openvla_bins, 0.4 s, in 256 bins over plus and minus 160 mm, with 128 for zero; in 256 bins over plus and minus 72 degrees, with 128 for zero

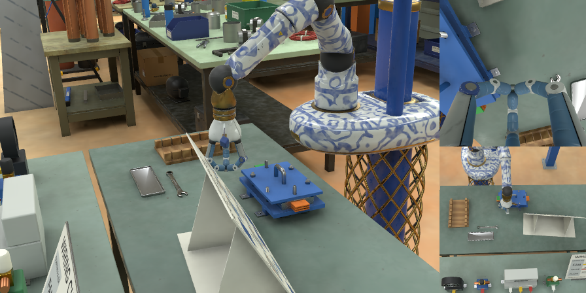R 17 62 1488, 3 93 37, -85 -17 49, 7, tips 0 -12 132, 10 6 133, -10 5 133. Base. Camera 703, -5 -93 -37

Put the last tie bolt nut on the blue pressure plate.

178 134 85 125 68 105 0 128 128 128 128 128 128 128 128 128 128 128 128
